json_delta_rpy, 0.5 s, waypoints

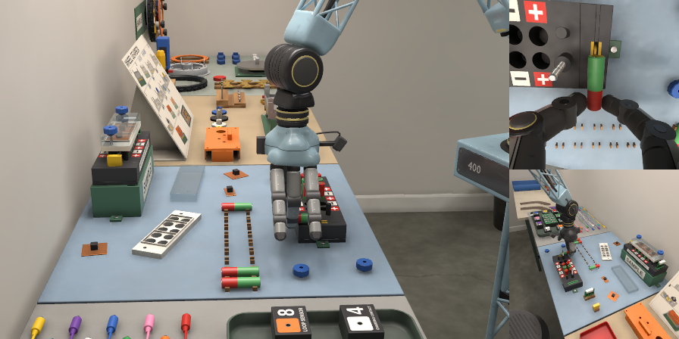R 548 -126 57, 2 5 -100, 34 94 6, 16, tips 0 -20 176, 30 125 156, 0 19 178, -30 124 157. Camera 1043 862 558, -37 -86 -35, -92 39 0

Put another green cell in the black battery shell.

{"arm": {"position": {"x": 0.0, "y": 0.0, "z": 8.0}, "rotation": {"roll": -0.1, "pitch": -0.2, "yaw": -0.5}, "grip": 0.09, "thumb": {"thumb_x": 0.0, "thumb_y": 1.3, "thumb_z": -0.5}, "index": {"index_x": 0.0, "index_y": -4.6, "index_z": 4.7}, "middle": {"middle_x": 0.0, "middle_y": -1.4, "middle_z": -0.4}, "ring": {"ring_x": 0.0, "ring_y": -3.6, "ring_z": 3.1}}}
